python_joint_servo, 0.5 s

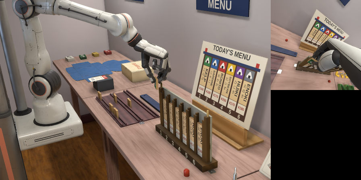R joints 36 -8 117 9 42 -44, 511 -248 264, 1 -1 -100, 96 -28 2, 5, tips 22 53 176, 33 79 178, 9 79 178, -15 61 79, -31 59 72. Torso joints 480. Base. Camera -73 -1465 732, 34 87 -36, 92 -39 -8
arm.servo_j([0.630, -0.147, 2.049, 0.160, 0.739, -0.764])
arm.gripper.move(0.005)
arm.move_thumb(0.022, 0.053, 0.176)
arm.move_index(0.033, 0.079, 0.178)
arm.move_middle(0.009, 0.079, 0.178)
arm.move_ring(-0.015, 0.061, 0.079)
arm.move_little(-0.031, 0.059, 0.072)
torso.move(0.480)
base.move(0.000, 0.000, 0.000)

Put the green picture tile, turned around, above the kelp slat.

arm.servo_j([0.729, 0.029, 1.887, 0.373, 0.925, -1.324])
arm.gripper.move(0.000)
arm.move_thumb(0.023, 0.067, 0.172)
arm.move_index(0.032, 0.072, 0.176)
arm.move_middle(0.008, 0.071, 0.175)
arm.move_ring(-0.015, 0.062, 0.079)
